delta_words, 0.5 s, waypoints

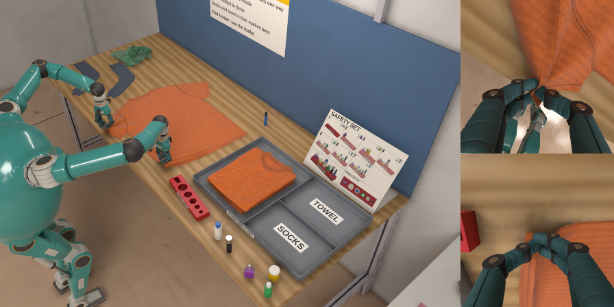R -325 1442 1519, -1 100 1, -63 -1 77, 0, tips 0 -4 142, 12 2 143, -12 8 145. L -663 1440 1782, -1 100 0, 95 1 -31, 0, tips 0 5 143, 12 -7 145, -12 -8 145. Base. Camera 1488, -1 68 74, 100 1 0

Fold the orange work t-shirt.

R left 28 down 1 near 39 tipaway 0t500514493i500492496m500485493 L left 36 near 29 tipaway 0t500485492i500513494m500513494 B500500500
